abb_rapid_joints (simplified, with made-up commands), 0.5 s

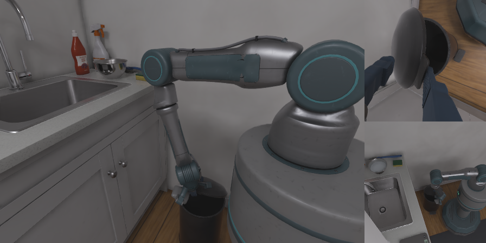R joints -13 88 113 47 -40 -47, 403 -44 479, 24 -42 -87, -25 84 -48, 61. Torso joints 159. Camera -36 451 1163, 65 -62 -43, -69 -73 1
MoveAbsJ [-12.6,87.6,113.0,47.2,-40.5,-47.1], v10, fine, tool0;
g_MoveTo 61.0;
Set_torso [159.5];

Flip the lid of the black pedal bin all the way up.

MoveAbsJ [4.4,73.5,125.4,31.2,-43.2,-50.7], v300, fine, tool0;
g_MoveTo 14.0;
